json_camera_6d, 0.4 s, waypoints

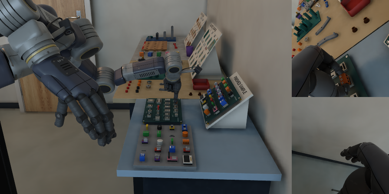R -117 57 548, 2 93 38, 90 15 -42, 96, tips 15 -12 123, 21 106 124, 4 106 125, -13 107 122, -28 104 102. L 136 6 1335, 2 91 42, -8 42 -90, 8, tips 15 -30 124, 16 -62 125, 7 -45 63, -10 -43 56, -22 -41 51. Base. Camera 1355, -3 -93 -38
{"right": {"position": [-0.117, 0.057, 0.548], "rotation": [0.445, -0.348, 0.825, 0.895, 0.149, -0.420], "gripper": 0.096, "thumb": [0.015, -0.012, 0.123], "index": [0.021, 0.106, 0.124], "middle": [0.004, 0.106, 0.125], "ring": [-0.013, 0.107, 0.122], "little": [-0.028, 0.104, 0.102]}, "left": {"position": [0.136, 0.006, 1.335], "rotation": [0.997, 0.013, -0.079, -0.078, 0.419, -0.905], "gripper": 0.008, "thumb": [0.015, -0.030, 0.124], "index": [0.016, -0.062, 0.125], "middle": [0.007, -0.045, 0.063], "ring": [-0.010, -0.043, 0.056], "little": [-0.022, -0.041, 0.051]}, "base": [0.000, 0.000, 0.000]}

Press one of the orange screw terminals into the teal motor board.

{"right": {"position": [-0.117, 0.057, 0.548], "rotation": [0.445, -0.348, 0.825, 0.895, 0.149, -0.420], "gripper": 0.096, "thumb": [0.015, -0.012, 0.123], "index": [0.021, 0.106, 0.124], "middle": [0.004, 0.106, 0.125], "ring": [-0.013, 0.107, 0.122], "little": [-0.028, 0.104, 0.102]}, "left": {"position": [0.136, 0.009, 1.336], "rotation": [0.997, 0.014, -0.079, -0.078, 0.419, -0.905], "gripper": 0.000, "thumb": [0.016, -0.043, 0.120], "index": [0.018, -0.049, 0.121], "middle": [0.007, -0.045, 0.062], "ring": [-0.011, -0.042, 0.056], "little": [-0.021, -0.041, 0.052]}, "base": [0.000, 0.000, 0.000]}
